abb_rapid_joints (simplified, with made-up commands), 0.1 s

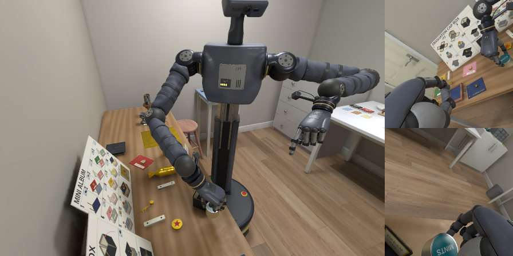R joints 50 21 -65 68 83 -59 -56, 547 -25 87, 1 1 -100, 5 100 1, 31, tips 15 14 124, 15 75 125, 6 45 62, -10 42 56, -22 42 51. L joints 42 82 -43 134 66 -50 12, 453 259 333, 24 4 -97, -75 64 -16, 0, tips 33 -78 95, 29 -110 121, 5 -40 64, -9 -38 59, -21 -38 54. Torso joints 787. Base. Camera 1036 -13 711, -85 -17 -49, -19 98 0
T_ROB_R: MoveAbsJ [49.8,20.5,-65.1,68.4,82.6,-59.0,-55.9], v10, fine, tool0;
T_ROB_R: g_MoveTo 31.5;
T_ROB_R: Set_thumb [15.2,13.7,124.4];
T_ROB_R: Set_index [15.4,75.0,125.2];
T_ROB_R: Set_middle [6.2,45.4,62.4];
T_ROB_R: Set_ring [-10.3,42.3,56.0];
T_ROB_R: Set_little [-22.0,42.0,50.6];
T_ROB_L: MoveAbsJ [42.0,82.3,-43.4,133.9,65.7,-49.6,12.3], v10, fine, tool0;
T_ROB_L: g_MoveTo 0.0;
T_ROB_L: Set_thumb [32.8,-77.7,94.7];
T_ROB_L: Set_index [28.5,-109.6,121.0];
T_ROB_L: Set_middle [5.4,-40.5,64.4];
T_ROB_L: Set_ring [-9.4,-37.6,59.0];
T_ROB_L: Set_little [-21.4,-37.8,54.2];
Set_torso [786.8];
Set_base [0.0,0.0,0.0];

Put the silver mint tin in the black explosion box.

T_ROB_R: MoveAbsJ [50.8,22.6,-65.1,72.6,85.9,-65.0,-61.7], v200, fine, tool0;
T_ROB_R: g_MoveTo 15.9;
T_ROB_R: Set_thumb [16.1,29.3,122.4];
T_ROB_R: Set_index [16.9,59.6,122.3];
T_ROB_R: Set_middle [6.3,45.5,62.3];
T_ROB_R: Set_ring [-10.6,42.5,55.9];
T_ROB_R: Set_little [-21.5,41.5,50.9];
T_ROB_L: MoveAbsJ [42.0,82.3,-43.4,134.0,65.7,-49.6,12.4], v10, fine, tool0;
T_ROB_L: Set_index [28.4,-110.2,120.9];
T_ROB_L: Set_middle [5.4,-40.4,64.4];
T_ROB_L: Set_ring [-9.4,-37.5,58.9];
T_ROB_L: Set_little [-22.0,-38.0,54.0];
